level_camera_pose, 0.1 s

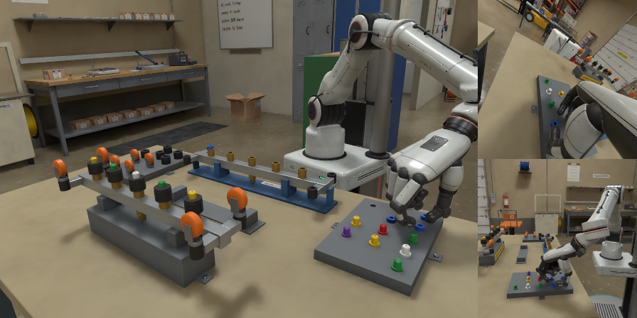R 347 369 598, -8 100 -2, -94 -8 -32, 16, tips 25 40 154, 25 93 157, 9 62 105, -14 57 94, -30 55 84. Base. Camera 402, -2 33 94, 100 5 0
R587592400492600498406492468016t500500500i500500500m500500500r500500500l500500500 B500500500

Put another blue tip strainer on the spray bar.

R587595399492600498406492468016i500500499
